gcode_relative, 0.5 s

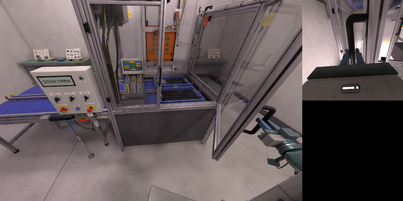R 460 -230 1270, 99 12 1, -12 99 -1, 18. Base. Head 16 35. Camera 8 174 1615, 78 23 -58, 28 -96 0

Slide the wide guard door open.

G91 G1 X-12.5 Y-94.9 Z0.9 A-0.1 B0.0 C-6.6 S0.2
M100 (base) -0.1 0.0 -0.1
